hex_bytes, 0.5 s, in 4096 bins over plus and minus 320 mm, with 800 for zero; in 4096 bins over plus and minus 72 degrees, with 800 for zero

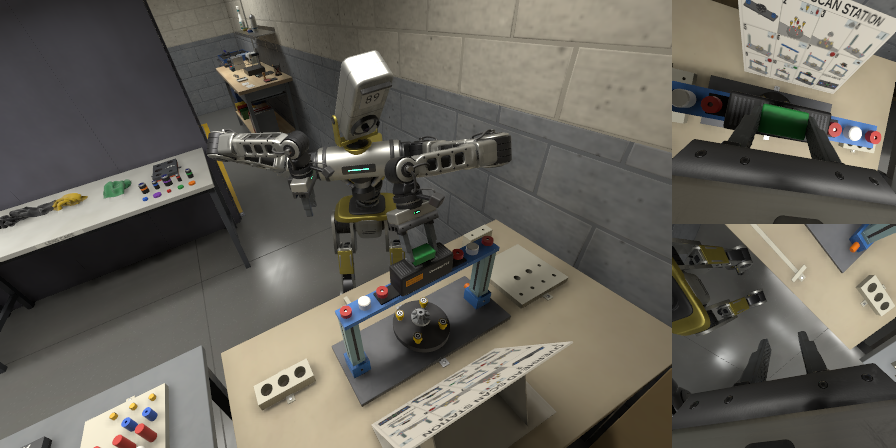R -164 539 783, 0 100 0, -16 0 -99, 39. L 125 559 559, 15 90 -42, -90 -5 -43, 59. Base. Camera 1685, -10 61 78, 99 16 0

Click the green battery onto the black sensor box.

800800800800800800A497ED80282084086682593E800800800
